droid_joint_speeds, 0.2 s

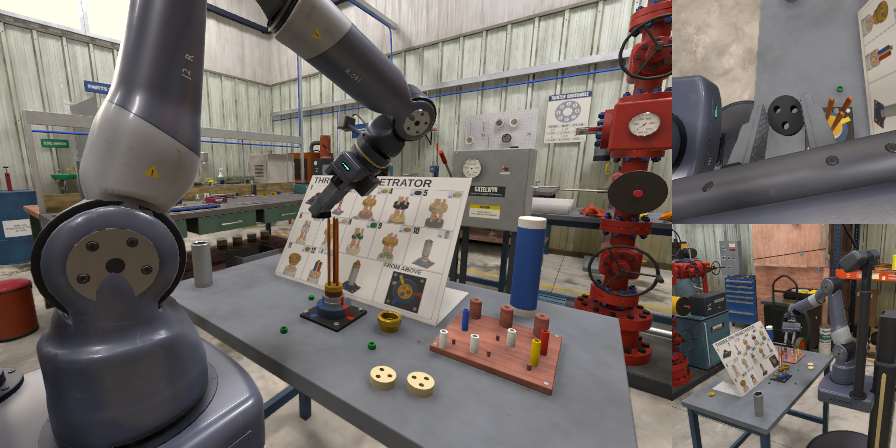R joints 19 22 95 37 90 48, 397 24 245, -16 69 -71, 98 22 0, 33. Torso joints 421. Base. Camera -39 -364 319, 76 62 -18, 63 -78 -1

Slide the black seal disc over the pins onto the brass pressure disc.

[-0.21, 0.33, -0.43, 0.10, -0.04, 0.21, 0.74, 0.000, 0.000, 0.000, 0.00]
